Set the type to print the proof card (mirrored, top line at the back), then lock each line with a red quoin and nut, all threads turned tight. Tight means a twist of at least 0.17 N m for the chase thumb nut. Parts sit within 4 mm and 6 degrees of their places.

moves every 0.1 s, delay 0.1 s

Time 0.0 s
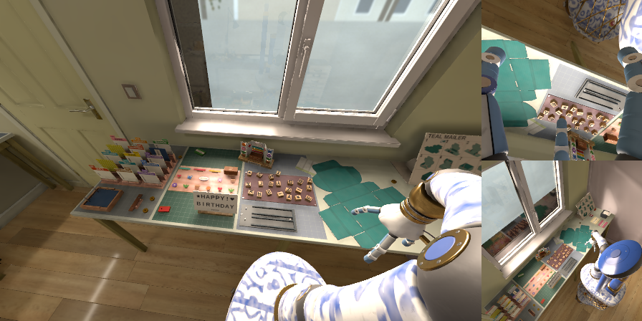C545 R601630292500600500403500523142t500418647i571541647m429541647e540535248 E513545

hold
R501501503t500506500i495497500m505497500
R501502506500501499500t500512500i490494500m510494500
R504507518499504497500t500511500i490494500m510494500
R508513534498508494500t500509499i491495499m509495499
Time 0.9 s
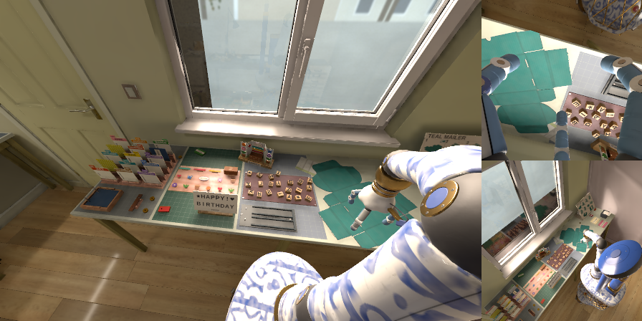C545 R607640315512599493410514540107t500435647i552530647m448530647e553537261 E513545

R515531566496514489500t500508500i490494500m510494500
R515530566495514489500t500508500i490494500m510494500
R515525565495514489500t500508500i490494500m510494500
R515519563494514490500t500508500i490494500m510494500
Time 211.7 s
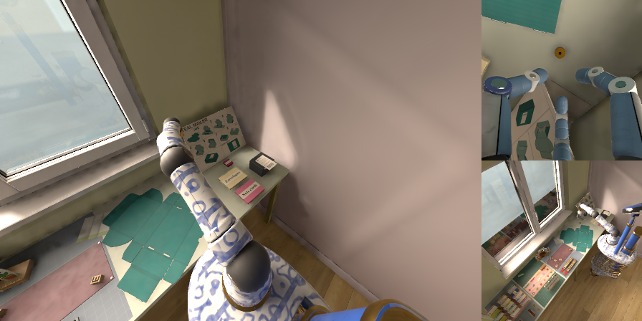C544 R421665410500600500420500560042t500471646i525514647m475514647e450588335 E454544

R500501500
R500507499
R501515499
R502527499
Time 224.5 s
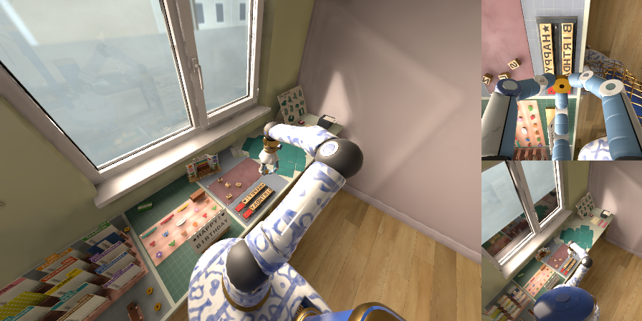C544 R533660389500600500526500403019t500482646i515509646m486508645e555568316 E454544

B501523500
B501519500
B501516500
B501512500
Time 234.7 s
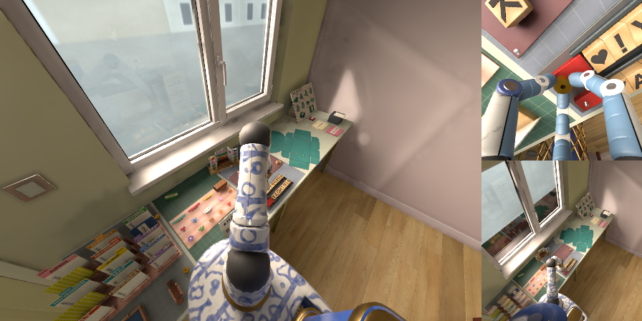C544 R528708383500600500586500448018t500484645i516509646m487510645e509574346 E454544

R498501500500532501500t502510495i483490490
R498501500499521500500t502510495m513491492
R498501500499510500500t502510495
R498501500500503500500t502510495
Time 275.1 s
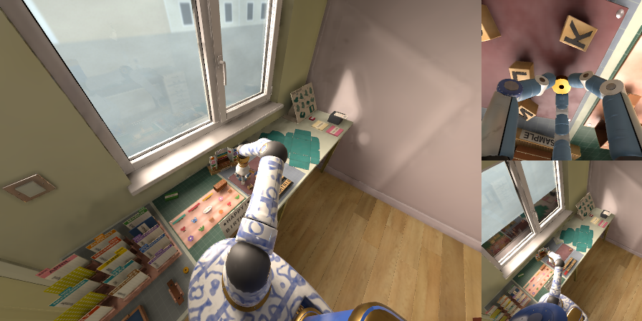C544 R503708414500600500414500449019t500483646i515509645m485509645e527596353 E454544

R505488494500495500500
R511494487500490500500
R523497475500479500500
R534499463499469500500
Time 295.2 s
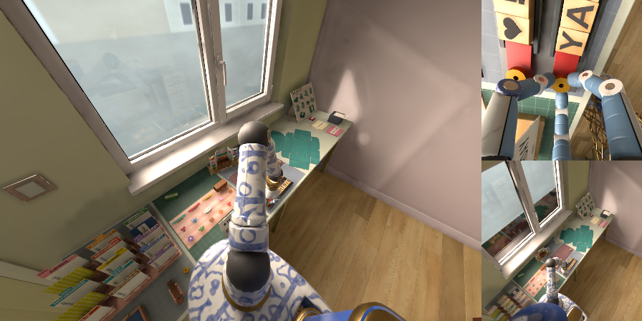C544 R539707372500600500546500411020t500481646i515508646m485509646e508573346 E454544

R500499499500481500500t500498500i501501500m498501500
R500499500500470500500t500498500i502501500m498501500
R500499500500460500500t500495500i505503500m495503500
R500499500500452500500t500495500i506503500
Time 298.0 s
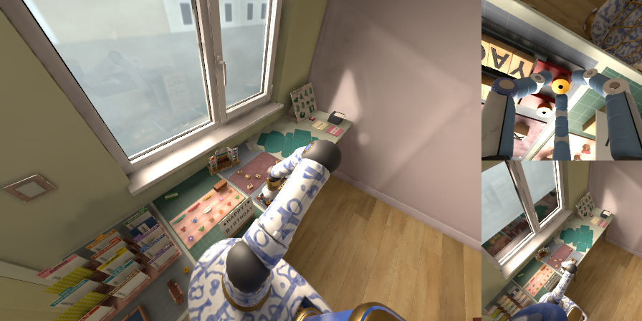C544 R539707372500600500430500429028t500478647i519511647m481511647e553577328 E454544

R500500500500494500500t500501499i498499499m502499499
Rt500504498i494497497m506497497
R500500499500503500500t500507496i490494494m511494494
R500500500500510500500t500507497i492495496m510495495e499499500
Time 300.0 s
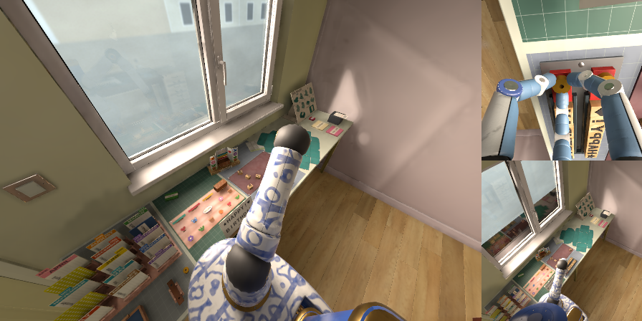C544 R539707372500600500483500599018t500483646i515508646m485509646e533571337 E454544

hold
hold
R501499499500506500500t500513493i479493488m518486488
R501499499500514500500t500516491i475491484m522484484
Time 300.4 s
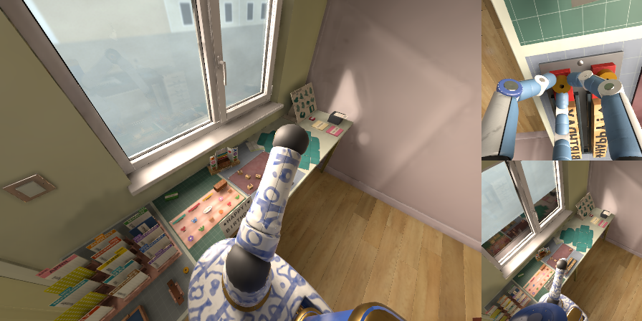C544 R539707372500600500490500599018t500483646i515508646m485509646e532571337 E454544

R501499500500522500500t500517491i475490484m523484484
R501499500500529500500
R501499500500535500500
R501499500500538500500
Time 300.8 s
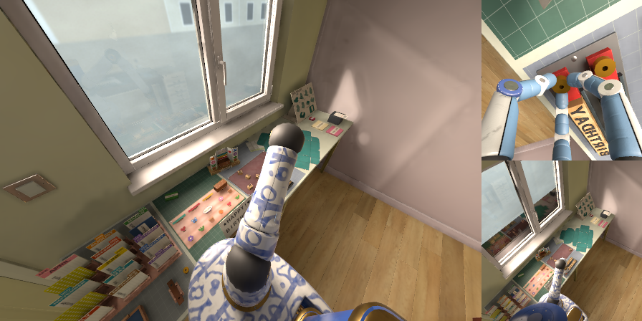C544 R539708372500600500527500596018t500484645i514507646m485509646e530571338 E454544

R501499500500534500500
R501499499500528500500i474492485m522483484
R501499499500524500500
R501499499500524500500e496500501
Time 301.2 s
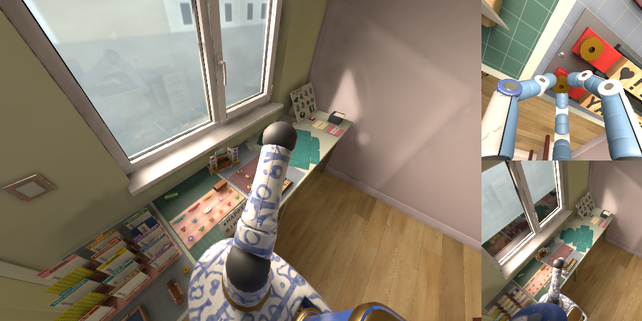C544 R539708372500600500568500573018t500483645i514507646m485509646e525571340 E454544

R501499499500524500500
R501499499499524500500
R500499499499524500500
R500499499500524500500
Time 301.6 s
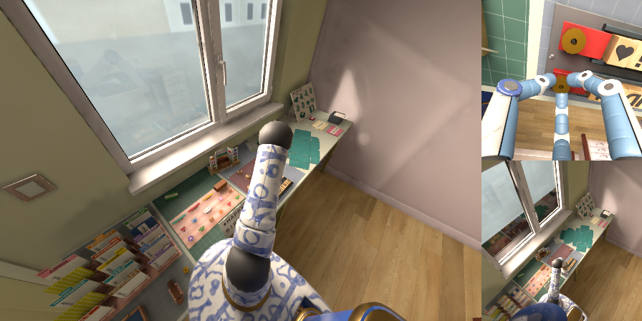C544 R539707373500600500590500544018t500483645i514507646m485509646e523571341 E454544

R500499499500524500500i474493485
R500499499500524500500
R500499500500524500500
R500499500500524500500
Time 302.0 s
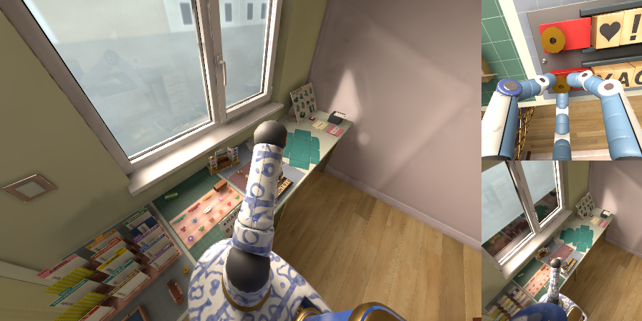C544 R539707373500600500600500509018t500483645i514508646m486510646e519571342 E454544

R500499500500525500500
R500499500500524500500m521480483
R500499500500518500500
R500499500500511500500i477489485m519479484
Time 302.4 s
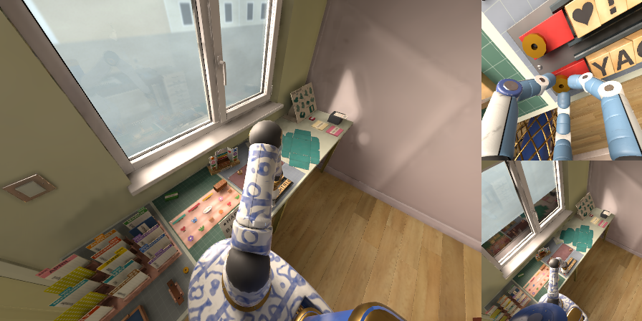C544 R539707373500600500597500474017t500483646i512510646m488511646e516571343 E454544

R500499500500508500500
R500499501500508500500
R499499501500509500500m517479484
R499499501500509500500
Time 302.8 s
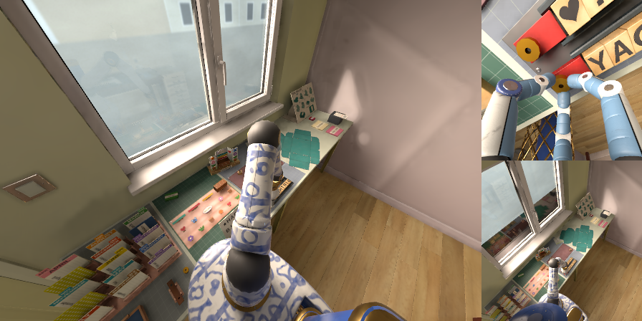C544 R539707372500600500593500462017t500483646i513509646m488511646e515572344 E454544

R500500500500496500500
Rt500518490m517477484
hold
hold
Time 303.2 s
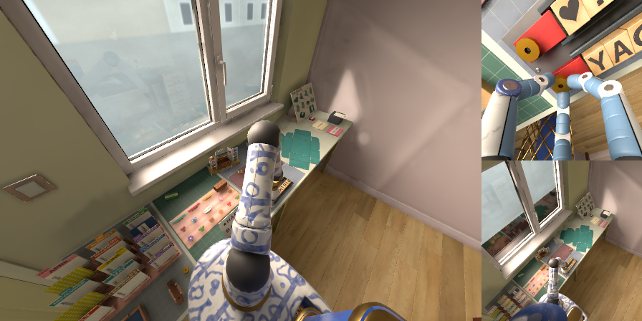C544 R540707372500600500593500464017t500482646i512509645m488510645e515572344 E454544

R499500500500501500500
R499499500t500510496i488495494m510490494
Rt500500501i499500500m501500500
R500498500t500499500i501500500m499500500
Rt500498500i501501500m498500500
R500497500t500498499i501501499
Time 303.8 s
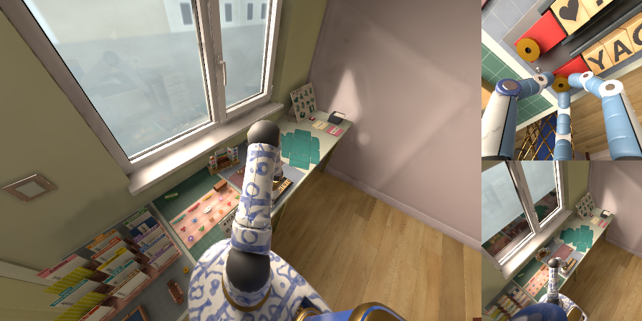C544 R540707372500600500593500464021t500480647i515510646m486512646e515571343 E454544

R500491500t500498499i501501499m498500499
R500482500t500492500i508504500m490503500
R500473500i509504501
R502466499499500500500i508503501
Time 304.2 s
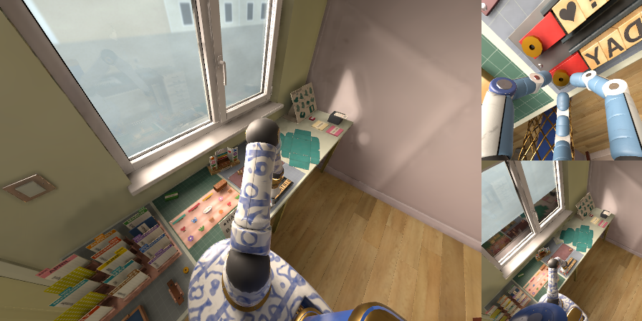C544 R539702372500600500593500463031t500475646i519512646m481513646e513569342 E454544

R505460499t500498500m496501500
R509457500t500499500i503501500
R512456501m499500500
R513458501
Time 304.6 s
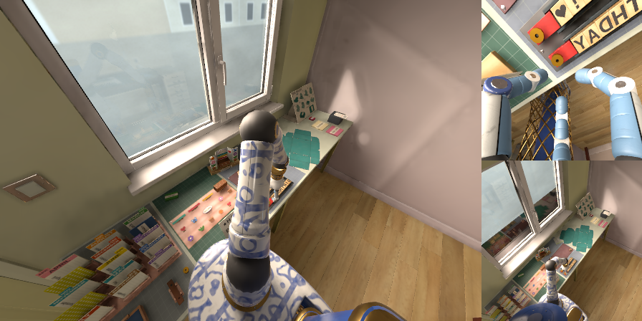C544 R542684372500600500593500463042t500471646i525514646m475515646e509559333 E454544

R513463500
R511470500
R509479500
R505488500
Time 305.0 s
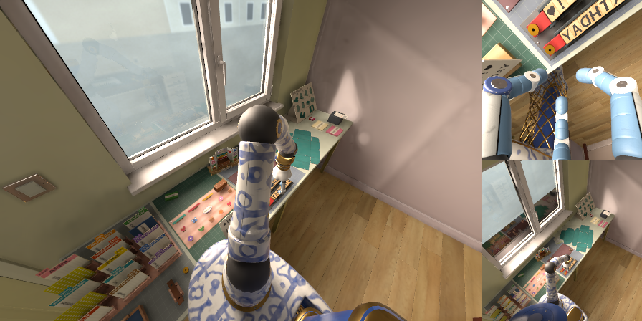C544 R547669373500600500593500463043t500471646i526515646m475515646e508552326 E454544

hold
hold
hold
hold
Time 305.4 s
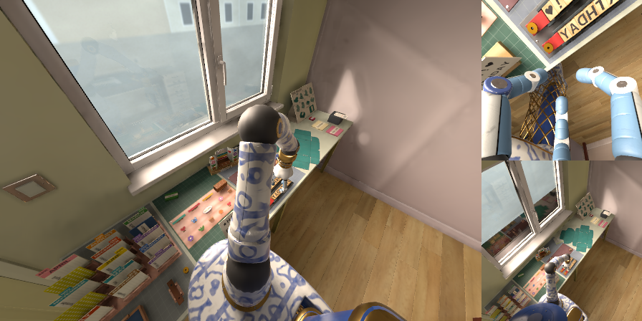C544 R548667372500600500593500463043t500471646i526515646m475515646e508551324 E454544

hold
hold
hold
hold
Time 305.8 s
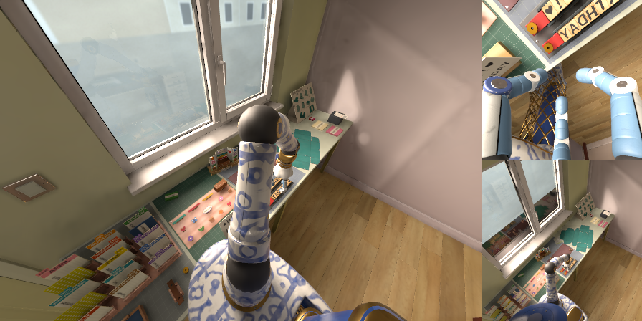C544 R548667372500600500593500463043t500471646i526515646m475515646e508551324 E454544

hold
hold
hold
hold
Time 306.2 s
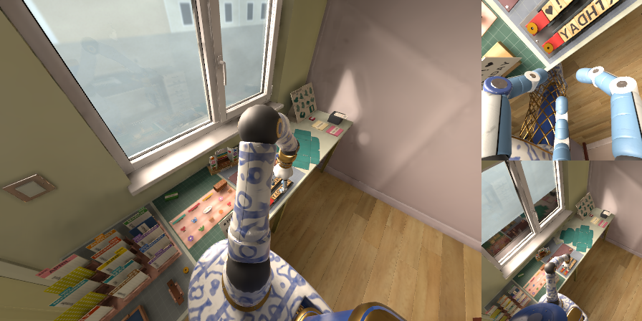C544 R548667372500600500593500463043t500471646i526515646m475515646e508551324 E454544

done
